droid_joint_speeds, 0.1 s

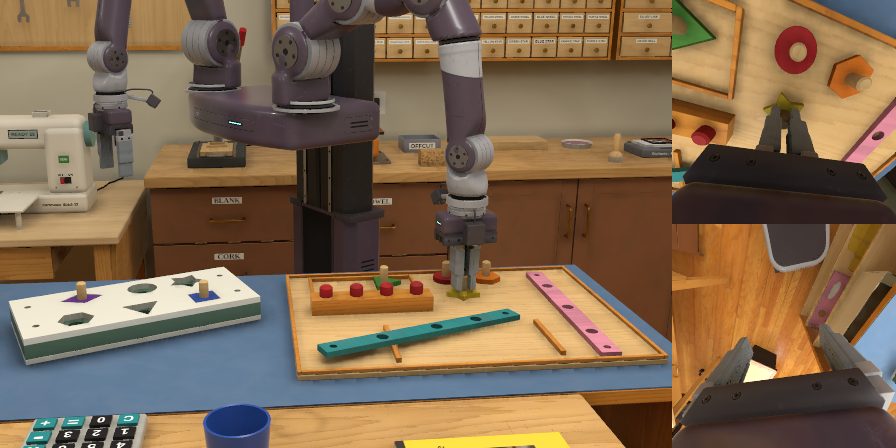R joints -12 11 37 118 0 13 12, 323 -132 167, 0 0 -100, 0 100 0, 94. L joints 103 52 21 97 0 9 -36, -22 545 35, 0 0 -100, -92 39 0, 14. Torso joints 848. Base. Camera 925 1455 501, -57 -77 -27, -80 60 0

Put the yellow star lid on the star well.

[0.01, 0.00, 0.00, 0.00, 0.00, 0.00, -0.01, 0.00, 0.00, -0.27, -0.03, 0.18, 0.00, 0.12, 0.00, 1.00, 0.000, 0.000, 0.000, 0.00]
